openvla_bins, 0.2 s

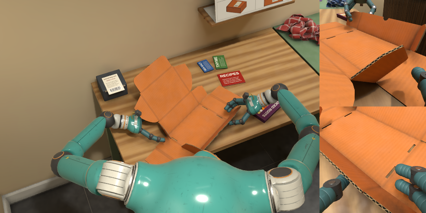R 311 40 1667, -78 43 45, -6 -78 63, 60, tips 0 -39 145, 12 38 146, -12 38 146. L 4 91 1632, 96 16 21, 1 77 -63, 122, tips 0 63 149, 12 -78 142, -12 -74 145. Base. Camera 1364, -2 -64 -77

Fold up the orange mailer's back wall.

130 125 134 128 128 128 122 128 128 128 128 128 128 128 128 128 128 128 128 128 128 128 255 128 139 124 128 129 129 128 125 128 128 128 128
